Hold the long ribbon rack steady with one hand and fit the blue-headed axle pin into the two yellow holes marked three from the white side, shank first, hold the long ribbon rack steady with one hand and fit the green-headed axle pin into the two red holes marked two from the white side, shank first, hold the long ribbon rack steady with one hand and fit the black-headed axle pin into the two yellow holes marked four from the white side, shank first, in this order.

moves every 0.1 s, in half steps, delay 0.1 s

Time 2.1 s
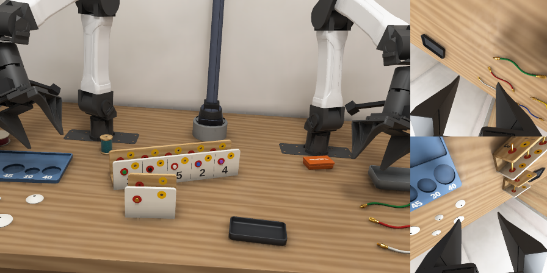C525 R421606455541578452590456505075 L591607452472585455592537512075

hold
R506500500498492501500 L491500504503500503500
R515500501497480503497 L475502512510500509491
R526500505495460508500 L446504522517498517500
R535498513493438515487 L420506530527496526479
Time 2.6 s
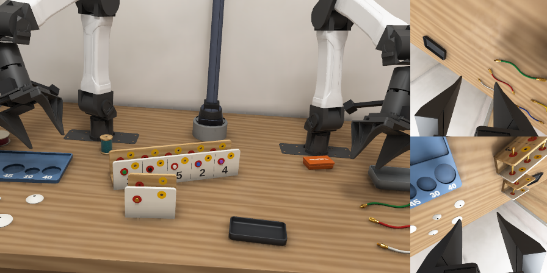C525 R423606456543578455590458513072 L588607453470585457591539513066

R541496517489424521500 L399506538535496530500
R544496520486414520487 L388506543544494531478
R544496520486410518500 L382504545547494529500
R541494519484410515487 L386500543550492526496
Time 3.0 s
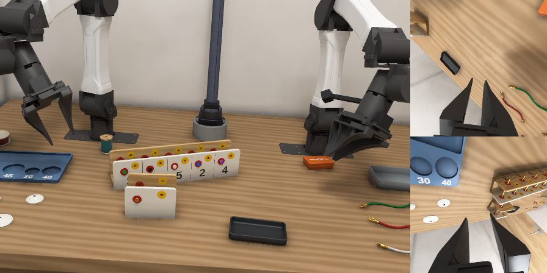C525 R431605459552581473575472560046 L569607459456586474583550526023

R539492519483410511500 L392500541551492521500
R538492520481410507497 L396504537549492516500
R538496520482412505500 L406518529542494510500
R537504518481412501500 L419534524534496506500
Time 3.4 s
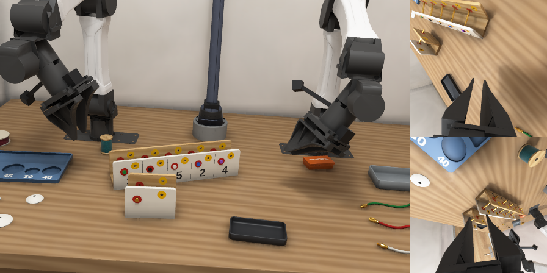C525 R439604463556582496527486595030 L549608466446584499575548546020

R537522518485420499500 L435548520526496505500
R536544521489432498500 L445556525520496503500
R533552524492448497500 L458550524516498503500
R522546519497464497500 L470536518511500502500
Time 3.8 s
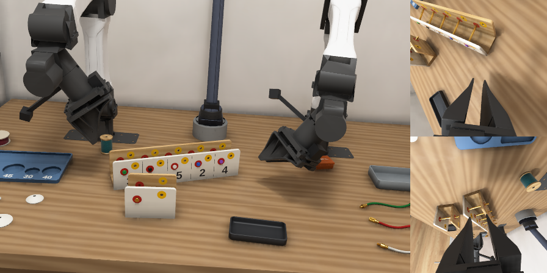C525 R446609466555582515477498597030 L537617470444582511573542554020

R512528508498480501500 L485520510
L491512505504500500500
hold
R501510502
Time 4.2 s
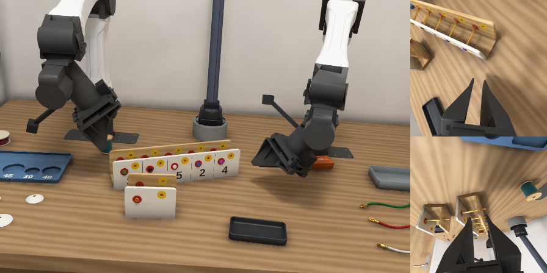C525 R449613468554582520466499594030 L535620471444582513573541555020

hold
R498508501500498500494
R501510502501498502500 L496506506
R504518505503500501492 L493506509505500502500
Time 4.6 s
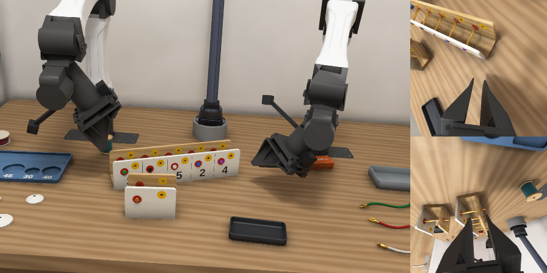C525 R449613468554582520466499594024 L535620472444582513573541555020

R507530506 L488510513
R512538504 L482512515506502504500
R519542504502500499500 L479510519504502505500
R523540504 L479502519500502504500
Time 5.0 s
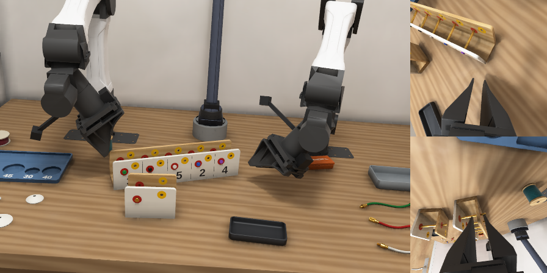C525 R450618469553582520466499594022 L533621473444581515573540555020

R524536506 L484498515
R522532507502500499497 L489494511
R515526507504500499497 L491494505
R511520507
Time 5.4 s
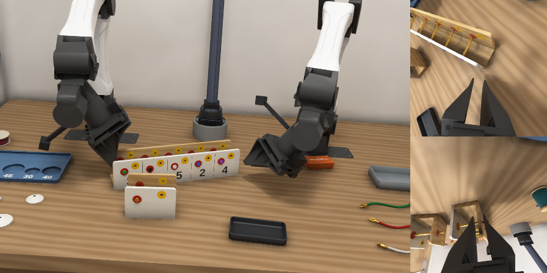C525 R454624470553582521466499594019 L531621476443581516573541555020

R506512504502502499500
R505508502
hold
hold
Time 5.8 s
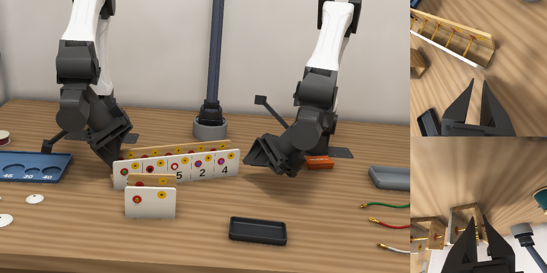C525 R454625470553582521466498594019 L531621476443581516573541555020

R503504503501500497481
hold
R504504500
hold
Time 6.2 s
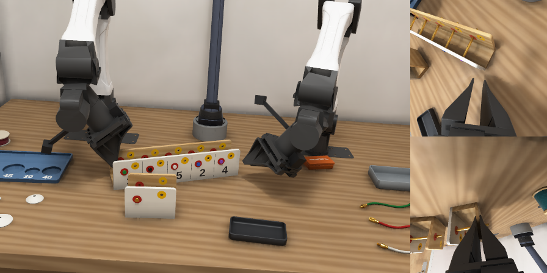C525 R455625470553582521466498594006 L531621476443581516573541555020

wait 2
R513488499500502494500
R523474498498502488500 L496494501
R528470496499500487500
R536470495499496487500
R548474492499492487500 L497496503
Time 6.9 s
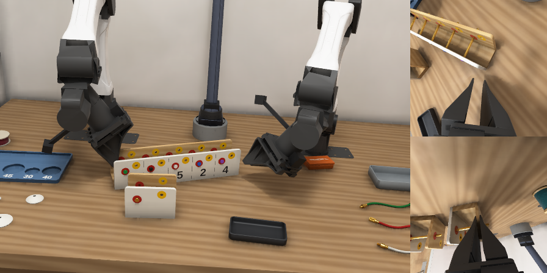C525 R456624470554582522465498594006 L531621476443581516573541555020

R557482491501490487500
R564486493501488487500 L495496504
R566486492501486487500 L496496506
R568484493501486487500 L494498507
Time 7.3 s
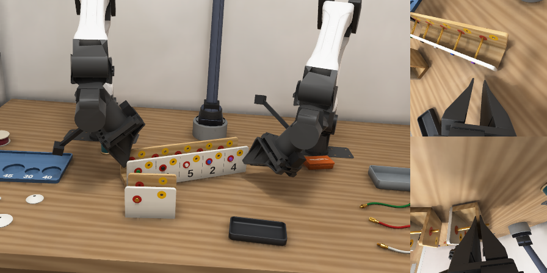C525 R462624469551582526457498590006 L530621476443581516573541555020

R567484496501486487500 L494498507
R566484500504486488500 L494498507
R566484500506486487500 L495498508
R565484501506486487500 L495498508
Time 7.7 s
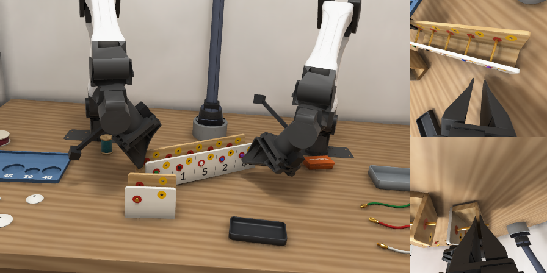C525 R471624468548582531448498585006 L530621477443581516573541555020

R562484504507486489500 L495498508
R555486505505488490500 L495498508
R548490503504492488500 L495498508498498501500
R533496509507496489500 L495498508
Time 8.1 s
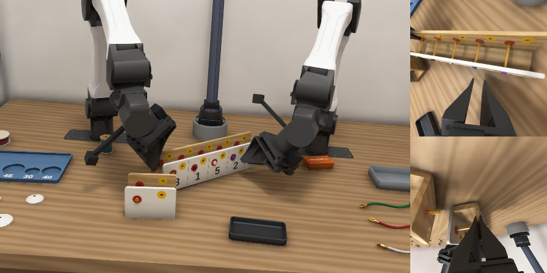C525 R479624467546582535440499580006 L529621479443581516573541555020

R524502512 L496498506
R519500510505500492500 L498500505497500499500
R514502510
R503508507504500499500 L499500503
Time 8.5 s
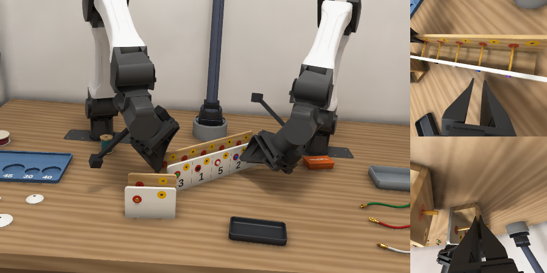C525 R480625467546581537439499579006 L529621480443581516573541555020

R493514505502500506500 L499500503
R493516503
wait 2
R483520500501498513500
R471526496496498519500
R457538493495498527500
R441550492493496539500
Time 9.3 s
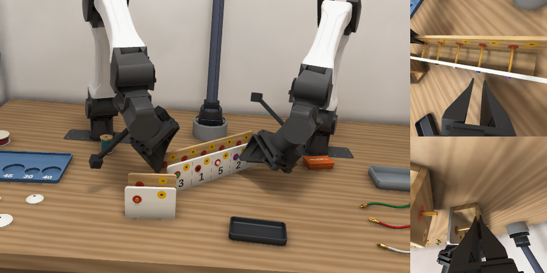C525 R480625467545581536439499579006 L529621480443581516573541555020

R429558493492494548500
R415564490493496554500
R415566490493496554500
hold
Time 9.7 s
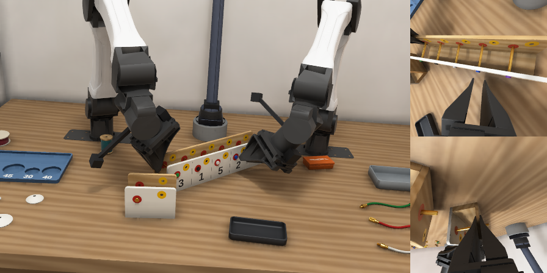C525 R479626467543583535438499579006 L529621480443581516573541555020

hold
L494500496499500503500
L490502491500500504500
L485510499503500503500
L482516509
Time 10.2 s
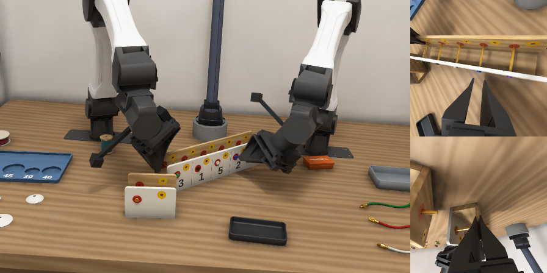C525 R479626467543583535438498579006 L528621480442580515573542555020

L483510513500500500500
L488504513498500501500
L490500512
L493498509
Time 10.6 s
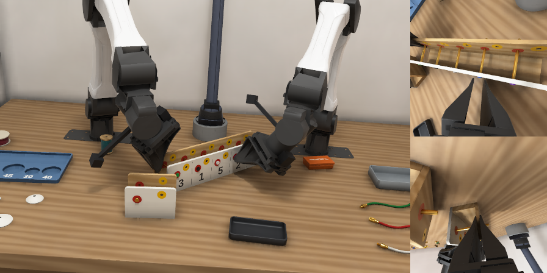C525 R479626467543583535438498579006 L526623481442580516573542555020

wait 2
L498498505
hold
L498500505500500500480
L498500505
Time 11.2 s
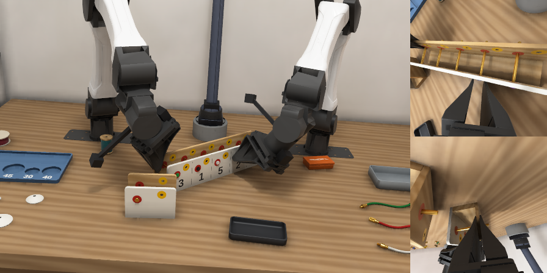C525 R479626467543583535438498579006 L525623482442580516572542555020

hold
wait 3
R412566495496496553500 L502502489495498498500
R410566500499494554500 L507502474492498497500
L510500470495498498500
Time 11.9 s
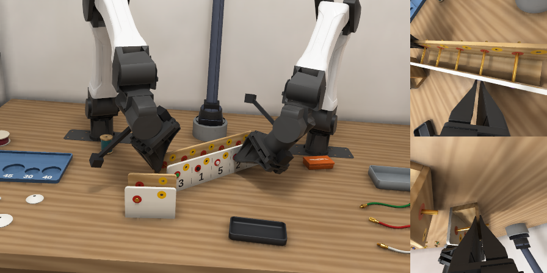C525 R479626467543583535438498579006 L525623482442580515572542555008

L512500470496498500500
L513500467
L515502466
L517500470498500501500
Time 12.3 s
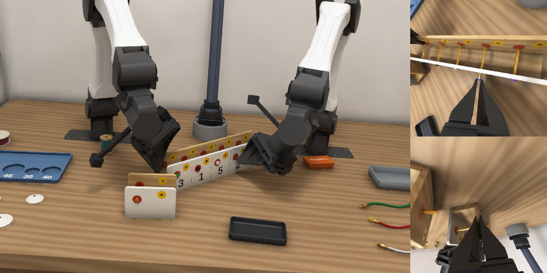C525 R479626467543583535438498579006 L527623479442580515572542555008

L518500474499500503500
L519498471501500502500
L523498470
L523498470
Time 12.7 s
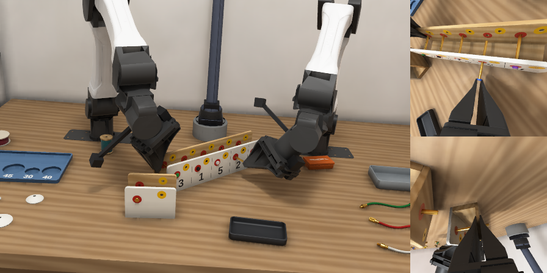C525 R479626467543583535438498579006 L531623475442580515572542555008

L521498471
L515498477
L511498485
hold
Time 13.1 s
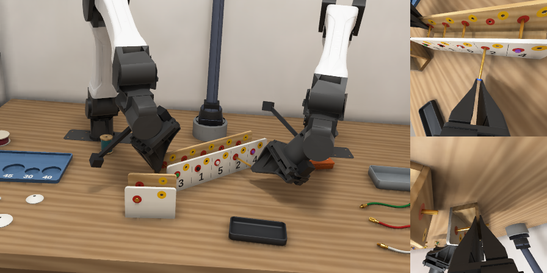C525 R479626467543583535438498579006 L535623469442580515572542555008

L502498495
hold
hold
R417566489493496550500 L503498490
R421566479491496548500 L507498485501500502500
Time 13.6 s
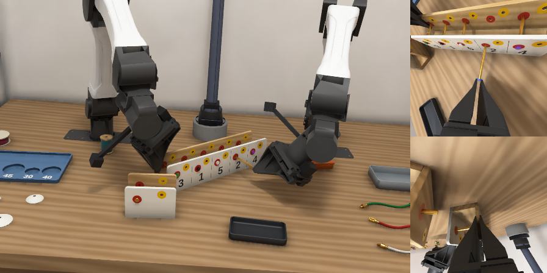C525 R479626467543583535438498579006 L535623469442580515572542555008

R421566479491498548500 L512498481
L512498481
L506498483
L499498485
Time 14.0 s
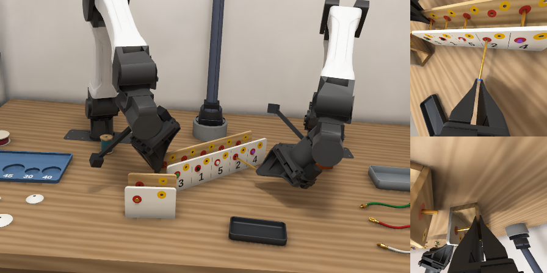C525 R479626466543583535438499579006 L537623466442580514572542555008

L481498477500500504500
L463498465498500505500
L446496452498502505500
L432492445497502508500
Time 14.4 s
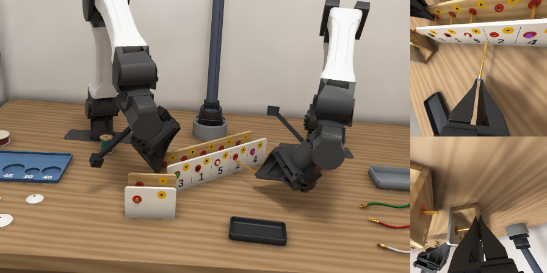C525 R479626466543583535438499579006 L535623462441580514571543555008

L422492442497500510500
L421492444497500510500
L423494448497502508500
L428494450497502508500
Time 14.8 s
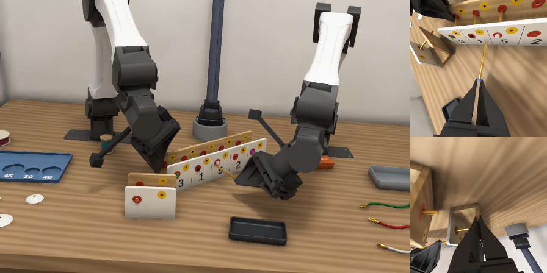C525 R479626466543583535438499579006 L522622452438578512570547554008

L436494460498500507500
L444494472
L462492491500500504500
L477492502
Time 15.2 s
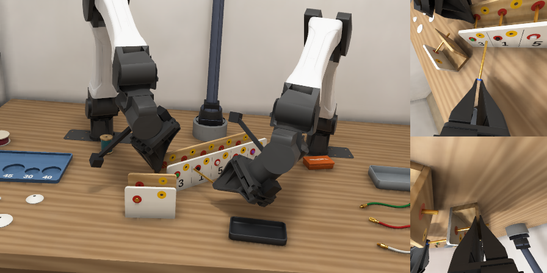C525 R479626466543583535438499579006 L510620444436576511569550552008

L489494504499500503500
L491496504
L493496505
hold
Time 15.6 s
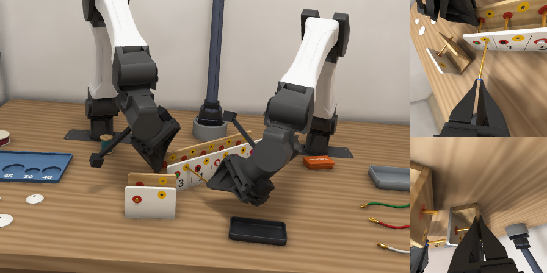C525 R479626466543583535438499579006 L508620445436576511569551552008

hold
L496494501498500501500
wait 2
L492492507503500501500
L489490511505500502500
L485486510507498506500
L481480512509498507500
L486484518510500505500
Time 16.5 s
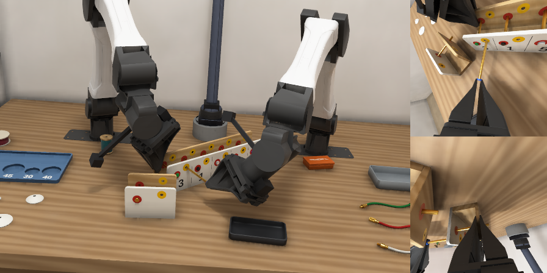C525 R479626466543583535438499579006 L508620445436576511568550553008

L492492524510504503500
L494498519506502500500
L494502513504502499500
L491498516506502500500
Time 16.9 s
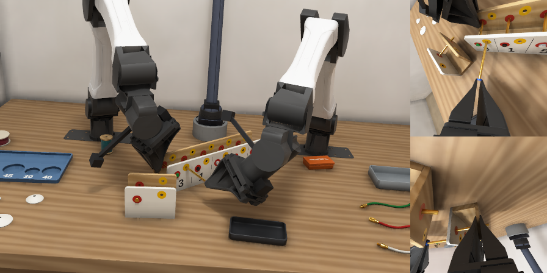C525 R479626466543583535438499579006 L507620445435575512568550554008

L490492519508502503500
L491490516
hold
hold
L490492514501500502500
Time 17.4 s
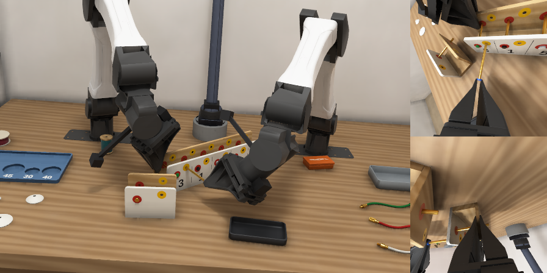C525 R479626466543583535438499579006 L507620446436575512568550554008

L487492518496500501500
L481492524494500500500
L478490527
L478492527
